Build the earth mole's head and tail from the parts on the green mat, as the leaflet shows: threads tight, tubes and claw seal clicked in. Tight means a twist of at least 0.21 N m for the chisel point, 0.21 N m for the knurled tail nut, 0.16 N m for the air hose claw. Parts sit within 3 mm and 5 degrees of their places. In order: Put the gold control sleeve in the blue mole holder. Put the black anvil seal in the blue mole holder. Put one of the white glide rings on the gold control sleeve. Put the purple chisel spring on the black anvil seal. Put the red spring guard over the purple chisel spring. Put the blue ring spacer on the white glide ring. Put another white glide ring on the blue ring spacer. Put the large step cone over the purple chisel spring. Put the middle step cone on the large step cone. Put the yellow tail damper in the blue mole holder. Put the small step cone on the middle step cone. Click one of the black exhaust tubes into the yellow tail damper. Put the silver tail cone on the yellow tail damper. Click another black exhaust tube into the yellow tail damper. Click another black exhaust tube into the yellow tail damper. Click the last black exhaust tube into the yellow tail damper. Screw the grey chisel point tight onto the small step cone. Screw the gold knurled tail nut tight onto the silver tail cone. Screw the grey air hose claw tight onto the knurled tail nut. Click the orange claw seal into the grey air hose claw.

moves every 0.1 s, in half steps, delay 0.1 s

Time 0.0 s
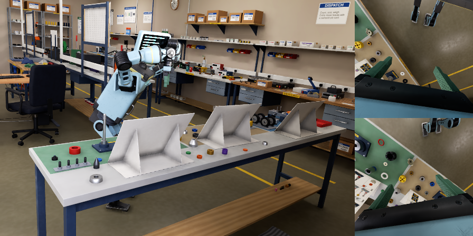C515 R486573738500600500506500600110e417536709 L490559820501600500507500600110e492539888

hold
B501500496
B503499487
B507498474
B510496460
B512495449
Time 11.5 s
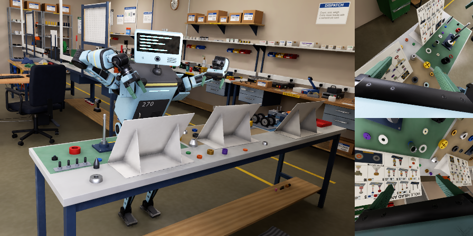C515 R458576647562578492528488595110e358538692 L559567718474573437407500537110e585552824

R536478450463488463500e492506502
R528474443458492466500e492506502
R520472438455498468500e492506502
R509472435452502472500e493506504
R498472435452506476500e493506504
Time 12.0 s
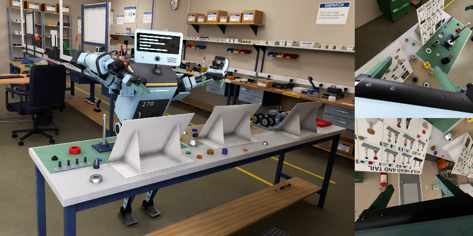C515 R465570633582551474522515596110e357539692 L559567718474573437407500537110e585552824

R489472435453512481500e493504504
R480472436453516485500e495502503
R472476438456518490500e495502503
R467478441459522493500
R462480445461524496500
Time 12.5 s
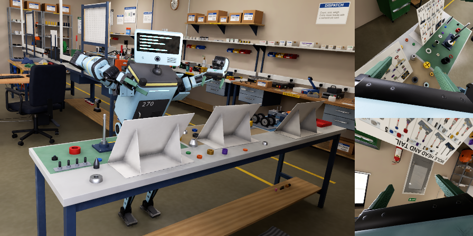C515 R459563615582522447537550578110e356540693 L559567718474573437407500537110e585552824

R459484452463524500500e497504502
R458486457469522501500
R456490463474522503500
R459490468475522505500e498500501
R466494476480518505500
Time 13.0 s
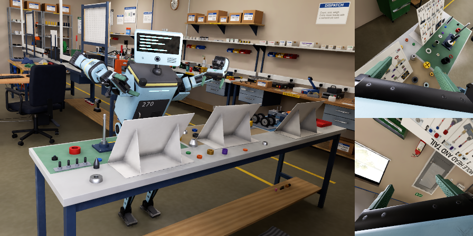C515 R447558602566502425551572547110e354541694 L559567718474573437407500537110e585552824

R473498481486514503500
R478496485490512503500e500500500
R486498492494508501500e500502500
R494500497
hold
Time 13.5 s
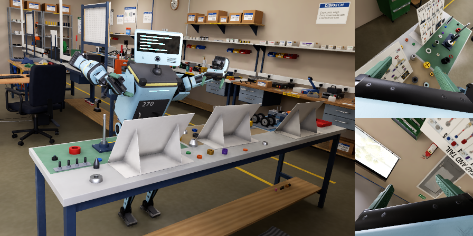C515 R442558599559497420553577536110e354541694 L559567718474573437407500537110e585552824

hold
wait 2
R500498500498500501500
hold
R496496500497500499500
R494492501495500498500
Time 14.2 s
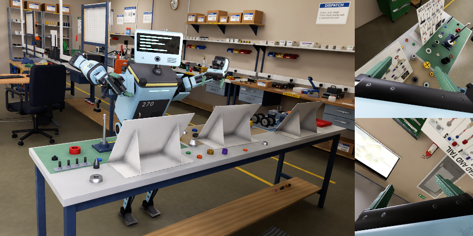C515 R441557599559495420553577535110e354542694 L559567718474573437407500537110e585552824

R492490502495500498500
R492488502492500498500e492506502
R490486503489498497500e490510503
R489486501489498497500
R488484502489498497500
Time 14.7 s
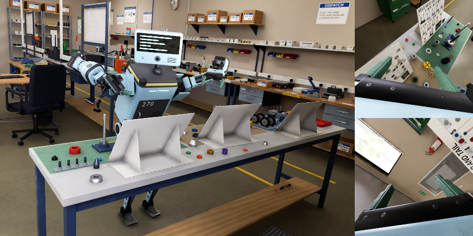C515 R439554599560488421555579529110e351545694 L559567718474573437407500537110e585552824

R488480507487498498500e484518504
R489480509485496497500e486516503
R490478510482496496500e486520503
R490480510482496496500e485526502
R493480516482494496500e483528503
